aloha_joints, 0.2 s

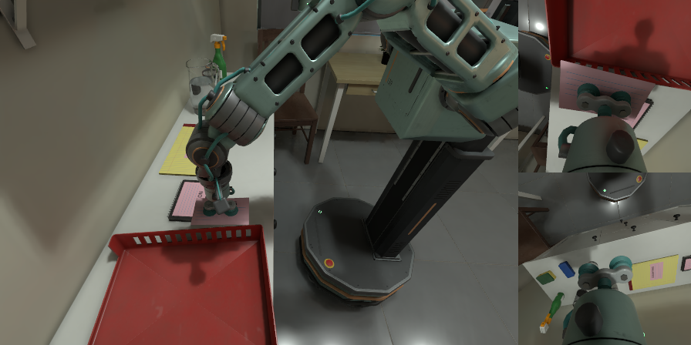R joints 154 34 57 119 72 -48 -12, 408 -214 345, 0 0 -100, 0 100 0, 40. L joints 124 2 -20 84 -20 -40 -86, 608 356 105, -1 0 -100, 100 7 -1, 0. Torso joints 647. Camera 515 681 545, 2 -72 -69, -100 -5 3
[2.161, 0.036, -0.343, 1.463, -0.348, -0.704, -1.502, 0.00, 2.687, 0.587, 0.994, 2.085, 1.250, -0.829, -0.209, 1.00, 0.647]

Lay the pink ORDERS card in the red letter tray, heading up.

[2.102, 0.128, -0.380, 1.314, -0.361, -0.777, -1.526, 0.00, 2.687, 0.585, 0.994, 2.084, 1.250, -0.830, -0.209, 1.00, 0.647]
